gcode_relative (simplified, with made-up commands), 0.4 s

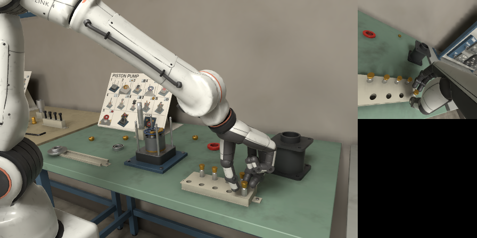R 432 -384 63, 0 0 -100, 85 -52 0, 26, tips 21 42 177, 34 90 178, 9 90 178, -14 57 94, -30 56 85. Base. Camera -209 -585 432, 82 49 -28, 50 -86 -5

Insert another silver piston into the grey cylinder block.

G91 G1 X0.0 Y0.0 Z0.0 A0.0 B0.0 C0.0 S15.4
M100 (thumb) 0.3 6.6 0.0
M100 (index) 0.0 -5.9 0.1
M100 (middle) 0.0 -6.3 0.2
